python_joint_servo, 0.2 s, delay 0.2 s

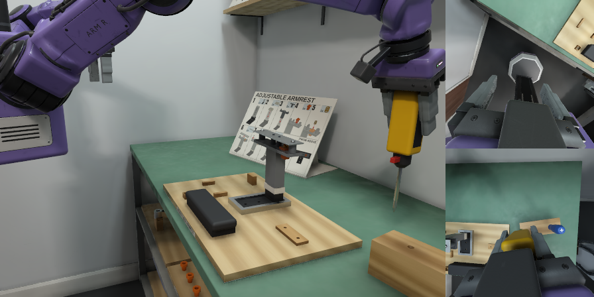R joints 147 48 -9 52 1 -72 -13, 551 -671 284, 40 -3 -92, -10 -100 -1, 46. L joints 143 51 74 128 95 111 -143, 320 139 339, 0 0 -100, 0 -100 0, 94. Torso joints 705. Base. Camera -57 -896 380, 62 74 -24, 77 -64 0
right.servo_j([2.564, 0.840, -0.165, 0.902, 0.010, -1.249, -0.220])
right.gripper.move(0.046)
left.servo_j([2.500, 0.885, 1.286, 2.233, 1.662, 1.943, -2.501])
left.gripper.move(0.094)
torso.move(0.705)
base.move(0.000, 0.000, 0.000)

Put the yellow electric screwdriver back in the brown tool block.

right.servo_j([2.396, 0.911, -0.099, 0.768, 0.041, -1.220, -0.303])
right.gripper.move(0.033)
left.servo_j([2.502, 0.890, 1.284, 2.236, 1.661, 1.945, -2.503])
